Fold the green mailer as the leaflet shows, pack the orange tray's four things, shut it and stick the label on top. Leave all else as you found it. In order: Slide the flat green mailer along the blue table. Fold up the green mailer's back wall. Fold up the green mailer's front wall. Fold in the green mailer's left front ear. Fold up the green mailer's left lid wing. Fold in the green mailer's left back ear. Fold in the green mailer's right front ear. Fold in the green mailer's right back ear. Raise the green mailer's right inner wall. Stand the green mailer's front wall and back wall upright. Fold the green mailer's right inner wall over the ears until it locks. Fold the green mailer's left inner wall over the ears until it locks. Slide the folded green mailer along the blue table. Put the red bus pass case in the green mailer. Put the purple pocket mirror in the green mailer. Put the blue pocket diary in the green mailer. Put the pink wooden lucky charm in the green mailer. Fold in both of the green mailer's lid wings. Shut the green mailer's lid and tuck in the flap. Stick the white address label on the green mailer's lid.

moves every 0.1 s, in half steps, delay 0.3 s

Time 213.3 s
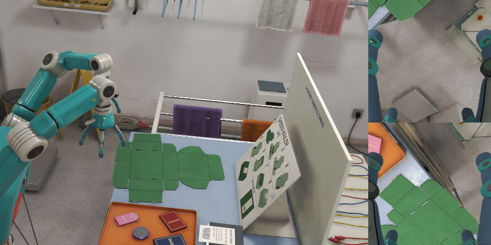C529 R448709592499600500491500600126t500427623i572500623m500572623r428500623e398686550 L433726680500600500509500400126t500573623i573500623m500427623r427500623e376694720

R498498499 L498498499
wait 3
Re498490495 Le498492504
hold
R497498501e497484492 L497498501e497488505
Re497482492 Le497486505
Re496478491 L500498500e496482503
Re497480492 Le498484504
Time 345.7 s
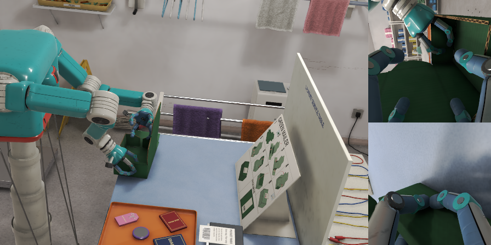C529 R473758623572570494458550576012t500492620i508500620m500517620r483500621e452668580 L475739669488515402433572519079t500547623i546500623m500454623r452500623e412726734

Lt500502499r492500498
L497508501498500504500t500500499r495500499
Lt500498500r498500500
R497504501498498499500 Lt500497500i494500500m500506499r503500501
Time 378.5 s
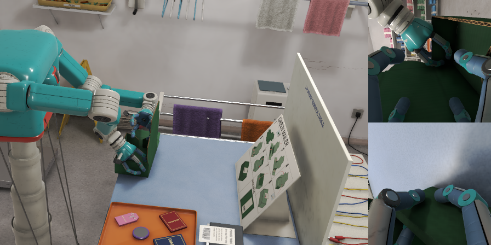C529 R480757625568573488461548579018t500485623i516500623m500516623r485500623e452667581 L476739669488516402432570520077t500545623i546500623m500455623r455500623e412726733

Rt500506498i494500498m500494497r508500497
R504528497t500517492i479500489m500481488r522500488 Lt500504500
R504528497497502487500t500525485i468500478m500471476r532500476 Lt500504501r487500499
Rt500526482i466500474m500468473r533500473
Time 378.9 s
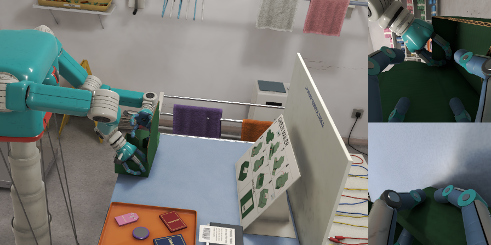C529 R480758626566575489460547579015t500484623i517500623m500512624r485500623e452667581 L476739669488516402432570520077t500545623i546500623m500455623r454500623e412726733

R502528496497502485500m500469473r532500473
R501528498496502482500
R501528498497502480500 Lr489500498
R501528498496502478500 Lr490500498
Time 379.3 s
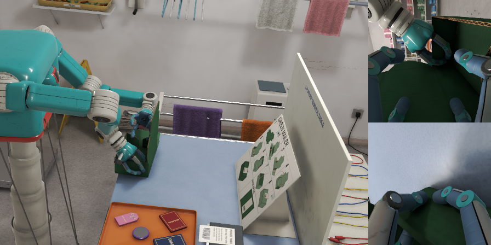C529 R480758626565575489460546579009t500487623i514500622m500510622r489500622e452667581 L476739669488516402432570520078t500546624i546500623m500455623r452500623e412726733

hold
R501528498494502477500
Lt500502499r490500499
R501528498496502478500
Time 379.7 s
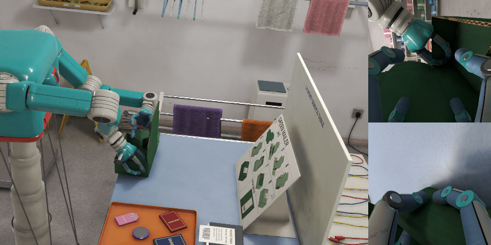C529 R480758626566574490460547579009t500487623i514500622m500510622r489500622e452667581 L476739669487516402432570520078t500547624i546500623m500455623r453500623e412726733

R501528498497502480500
R501528498496502482500t500519487i474500482m500475481r526500481
R501528498497502485500t500507497i490500496m500491495r510500495 Lr490500499
R504528497497502487500t500499500i501500500m500501500r499500500
R504526497t500498500i502500500m500502500r498500500
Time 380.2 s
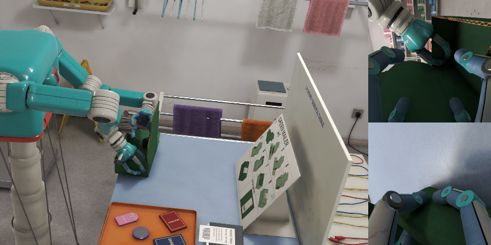C529 R480758626566575490460546579009t500487623i514500622m500510622r489500622e452667581 L476739669488516402432570520077t500546623i546500623m500455623r454500623e412726733

R504524497496502487500t500497500i503500500m500503500r497500500 Lr491500499
R504518497t500496500i504500500m500504500r496500500e498518521
R504510497t500492500i509500500m500511500r490500500
R504500497i510500500m500512500r489500500
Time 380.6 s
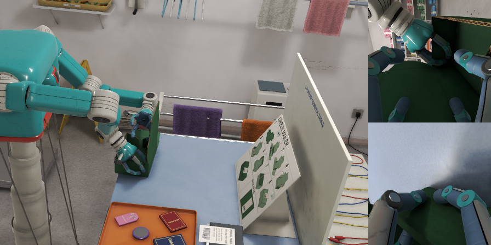C529 R480758626565575490460546579014t500485623i516500623m500512622r487500623e452667580 L476739669488516402432570520077t500545623i546500623m500455623r453500624e412726733

R504494497t500496500i506500501m500509501r492500501 Lr490500498
R503492499i500500501m500503501r497500501
R502492501
R502494501r501500500
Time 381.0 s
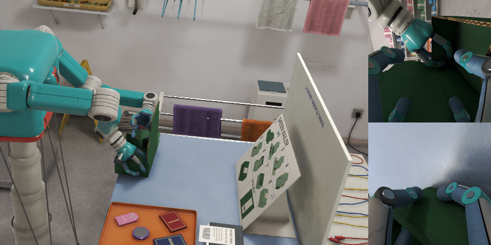C529 R480757625567574489461548579030t500477623i524500622m500521622r478500623e452666582 L476740669487516402431570520077t500545623i546500623m500455623r455500624e412726733

Lr487500498
Lt500504500
R500500500500500500500 Lr486500498
hold
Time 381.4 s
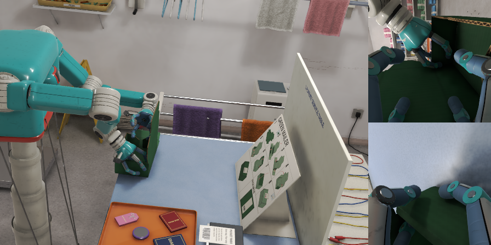C529 R481756625569571488463550578032t500477623i523500623m500523623r477500623e452666582 L476740669487516402431570520077t500545623i546500623m500455623r457500623e412726733

hold
Lt500504501r485500499
R503502499
R503506499 Lr484500498
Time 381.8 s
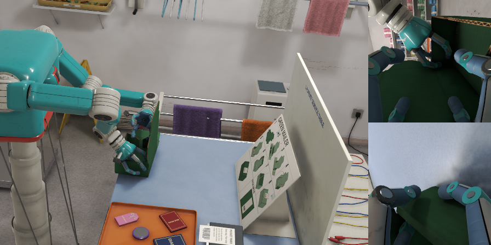C529 R480756625569571488463550578032t500477623i523500623m500523623r477500623e452666582 L476740669487516402431570520078t500546623i546500623m500455623r457500623e412726733

R502510501 Lt500503500r485500498
R502512501
R502516501
R502518501
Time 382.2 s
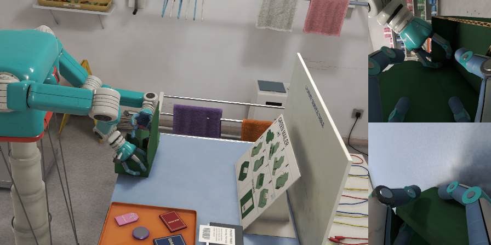C529 R481756625569571488463550578032t500477623i523500623m500523623r477500623e452666582 L476739669487516402431570520078t500547624i546500623m500455623r455500623e412726733

R503522499 Lt500502499
R503522499 Lr486500498
R503522499
hold
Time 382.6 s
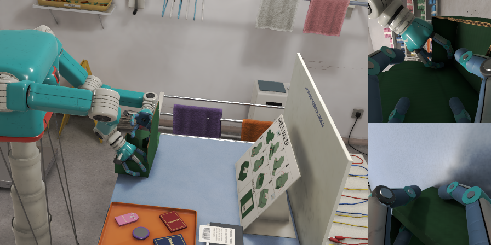C529 R480757626567573489461548579032t500477623i523500623m500523623r477500623e452666582 L476739669488516402432570520078t500546624i546500623m500455623r454500623e412726733

hold
R504518497t500505500i495500500m500496500r505500500
R504514497m500495500 Lr487500498
R504508497t500506500i494500500m500495500r506500500
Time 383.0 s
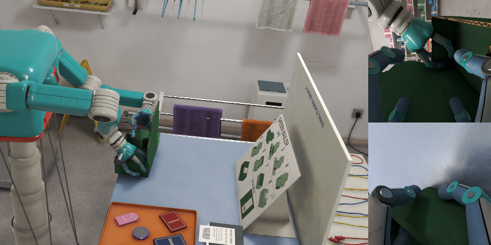C529 R480758626566574489460547579032t500477623i523500623m500523623r477500623e452666581 L476739669488516402432570520077t500546623i546500623m500455623r454500623e412726733

R504504497t500506500i494500500m500495500r506500500
R503502499t500505500i494500500m500495500r506500500
R503500499t500506500i494500500m500495500r506500500 Lt500503500r487500498
Rt500506499i494500499m500494499r501500499
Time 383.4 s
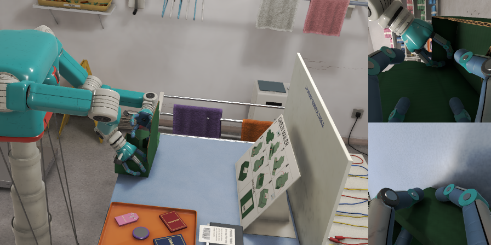C529 R480757625567574489461548579021t500483623i517500624m500518623r482500624e452666581 L476739669487516402432570520078t500546623i546500623m500455623r454500623e412726733

Rt500500499i499500499m500494500
Rt500505498i491500496m500493497r510500496
Rt500513492i480500488m500481489r522500488
Rt500521487i470500479m500472479r531500480 Lr488500498
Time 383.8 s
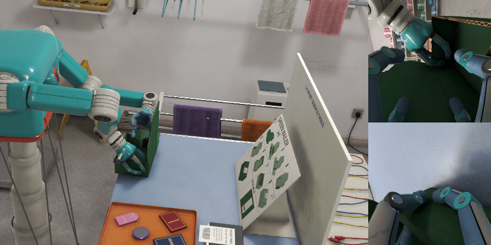C529 R480757625568572488462549579014t500487624i514500624m500514624r484500624e452666581 L476739669487516402431570520078t500546623i546500623m500455623r454500623e412726733

Rt500522485i469500476m500470477r532500477
Ri470500477m500471478
hold
Ri470500478
R502504501498502495500
